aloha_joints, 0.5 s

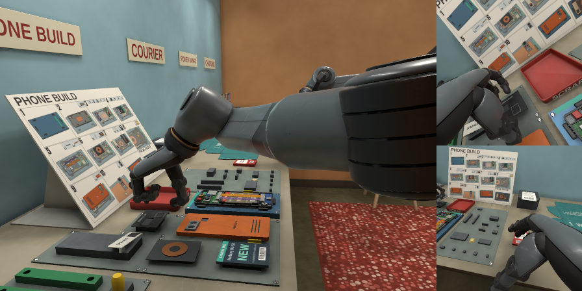R joints 131 137 -142 117 -70 43 -172, 455 -327 910, 4 52 -85, 100 -8 0, 96, tips 17 -13 122, 29 106 123, 6 107 125, -18 107 121. L joints 70 54 -73 100 47 -66 76, 675 107 840, 2 -6 -100, -100 -7 -2, 29, tips 17 -15 109, 27 -77 110, 6 -44 75, -13 -41 67. Torso joints 520. Base. Camera 404 633 1083, 26 -94 -21, -97 -26 -3
[1.217, 0.937, -1.275, 1.747, 0.828, -1.144, 1.320, 0.30, 0.017, -0.015, 0.109, 0.027, -0.077, 0.110, 0.006, -0.044, 0.075, -0.013, -0.041, 0.067, 2.289, 2.394, -2.477, 2.042, -1.217, 0.753, -3.003, 1.00, 0.017, -0.013, 0.122, 0.029, 0.106, 0.123, 0.006, 0.107, 0.125, -0.018, 0.107, 0.121, 0.520, 0.000, 0.000, 0.000]

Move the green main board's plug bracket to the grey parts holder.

[1.220, 0.983, -1.281, 1.817, 0.938, -0.962, 1.004, 0.27, 0.018, -0.017, 0.108, 0.027, -0.075, 0.109, 0.006, -0.043, 0.074, -0.013, -0.040, 0.066, 2.289, 2.393, -2.484, 2.041, -1.217, 0.747, -3.007, 1.00, 0.017, -0.013, 0.122, 0.029, 0.106, 0.124, 0.006, 0.107, 0.125, -0.018, 0.107, 0.121, 0.522, 0.000, 0.000, 0.000]
